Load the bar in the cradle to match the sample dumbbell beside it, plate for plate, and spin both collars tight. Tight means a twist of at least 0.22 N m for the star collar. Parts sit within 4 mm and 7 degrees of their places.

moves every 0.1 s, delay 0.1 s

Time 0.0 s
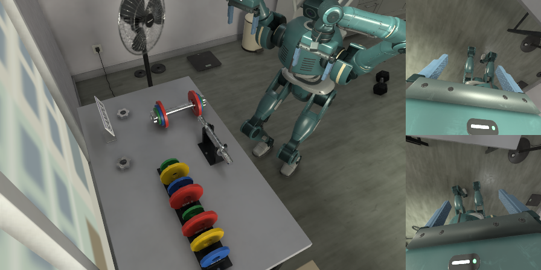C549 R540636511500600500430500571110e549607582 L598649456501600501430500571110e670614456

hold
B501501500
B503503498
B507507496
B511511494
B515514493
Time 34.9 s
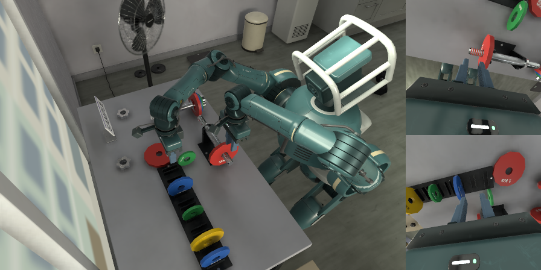C549 R474679381500600500456500590030e510635446 L525679393500600500456500590023e576616339

hold
B500498498
B500493493
R500500501 L500500501 B500486485
B500479477
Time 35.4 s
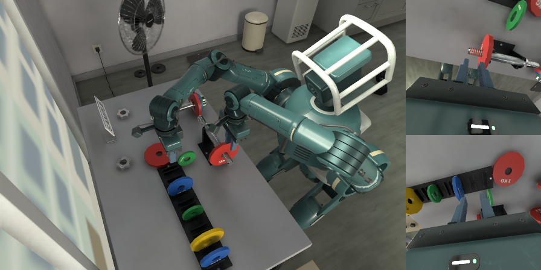C549 R474679382500600501457499590030e510635448 L524679394500600500457500590023e575616340

B500473471
B500469466
B500466463
B499465461
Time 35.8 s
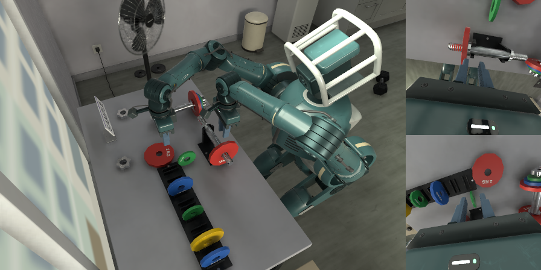C549 R467679403500600501464499593030e509635465 L518679411500600500464500593023e565616352

B499466462
B499468465
B500472470
B500478475
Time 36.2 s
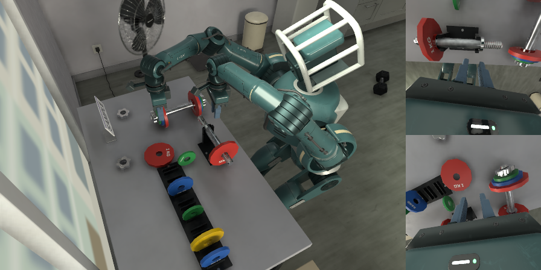C549 R461679432500600500475500597030e509635489 L512679434500600500475500597023e553616371

B500484482
R500500499500500500500 B500491490
hold
R500500499
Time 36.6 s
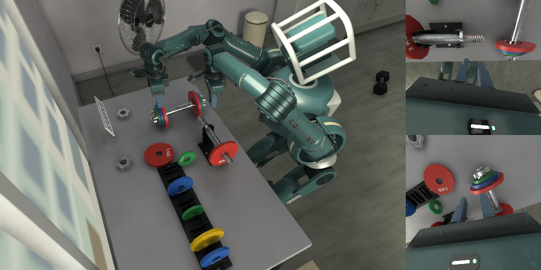C549 R459679447500600500480500598030e510635502 L510679446500600500480500598023e547616381

hold
hold
hold
hold
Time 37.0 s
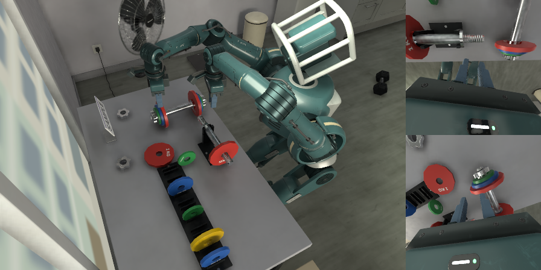C549 R459679447500600500480500598030e510635501 L510679446500600500480500598023e547616381

hold
R497500507 L494504495500493500535
R493500515 L486508490500486500500
R488501524 L478513484499478500500
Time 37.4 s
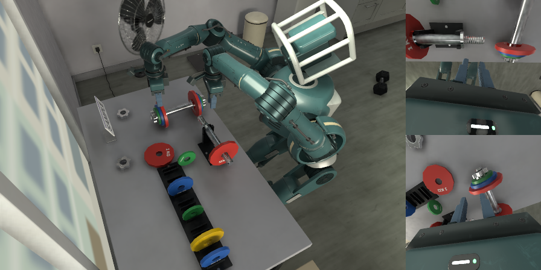C549 R458679448500600500480500598030e510635502 L509680445500600500474500597029e547617381

R486501528 L473517481499473500500
R487500525 L470519479499470500500e495504503
R491500518 L469519478499469501500
R495500509 L470518478498469501500
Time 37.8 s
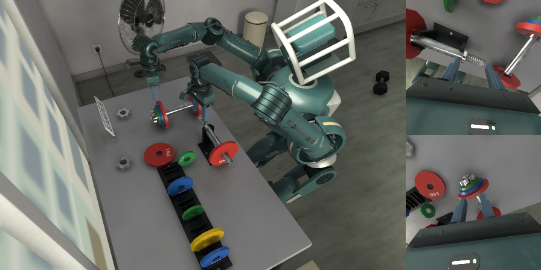C549 R453680459500600500480500598030e509636508 L497688437501600499439501579058e545619380

L470518478499469500500
L470518478499469500500
L470518478499469501500e486515500
L470519479498469501500e483521496
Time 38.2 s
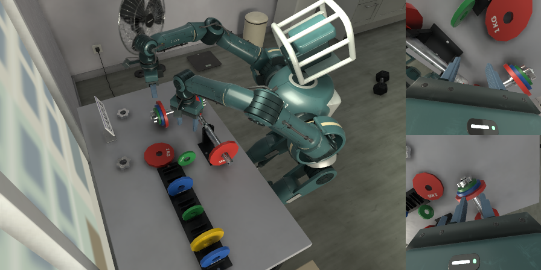C549 R452680460500600500480500598030e509637509 L485695428501600497411503545058e540623382

L470519478499469501500e481525494
R500500500 L470518478499469501500e482527494
L471517479499471501500e483528496
L476515482499478500500e485526497
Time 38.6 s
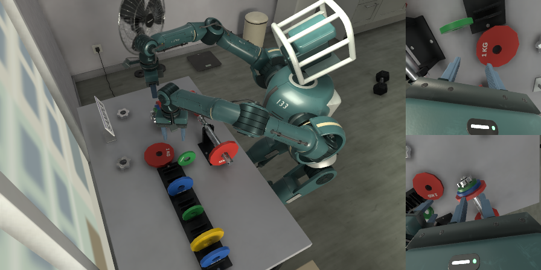C549 R452680460500600500480500598030e509637509 L472703419502600496400502501058e533632380

L482512486499486500500
L490506492499493500500
hold
L500500500500500501500
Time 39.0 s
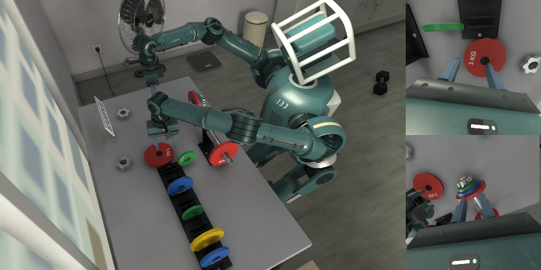C549 R452680460500600500480500598030e509636509 L466707414503600495401502483058e528640380

hold
hold
L500513501501501499500
L500526502501501498500
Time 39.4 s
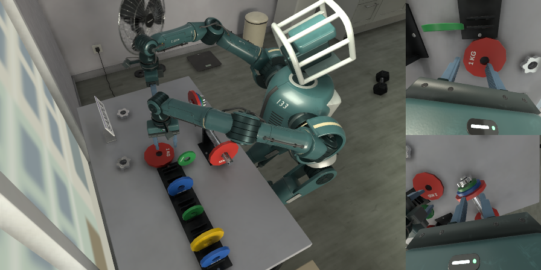C549 R452680460500600500480500598030e509636509 L466707414502600495401501483058e529640380

L501532501
L501526500500500500476
L501516499
hold
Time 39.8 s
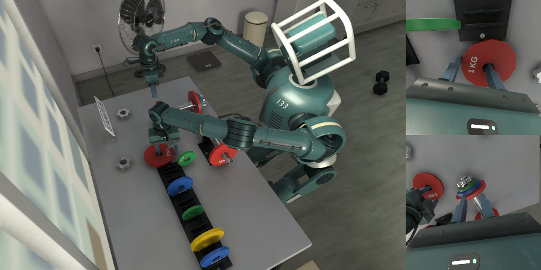C549 R452680460500600500480500598030e509636509 L466719415504600496401503484052e526645379

hold
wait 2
R501499499500500500506 L500499500
R507497494499500503500 L499491500
R515493488498500506500 L499481501
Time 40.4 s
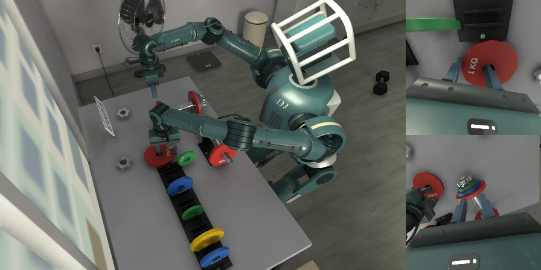C549 R452679460500600500480500598035e509636509 L466719415504600496401503484049e526646379

R525487480498500510500 L499474503504500502500
R532483475497501513500e518475512 L501475505508500503500
R535482470497501515500 L503477505514500504500
R536482470497501515500 L505480507519500505500
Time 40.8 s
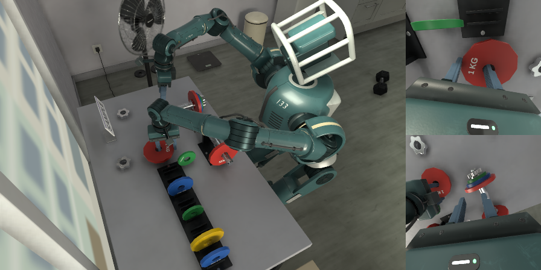C549 R463674451484599497481500598036e514629514 L467712416504600504401505484049e527644377

R536481470497500515500 L506480508522499506500
R536480470497500515500 L508482508522499506500
R536481471497500515500 L509482509522499506500e517503463
R535482472497500514500 L509482509523499506500e517507464
